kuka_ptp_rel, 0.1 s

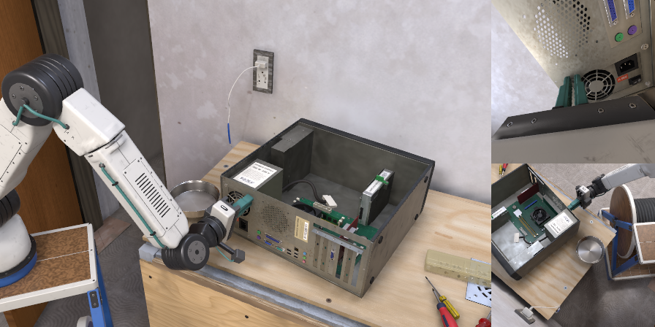R joints 124 32 116 108 79 -45, 68 -646 1016, 58 -82 0, 22 16 -96, 7. Camera -808 -350 1725, 80 -27 -54, -31 -95 0

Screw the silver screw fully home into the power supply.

PTP_REL {A1 0.02, A2 0.01, A3 -0.07, A4 -0.19, A5 -0.03, A6 11.82}
GRIP(0.0)
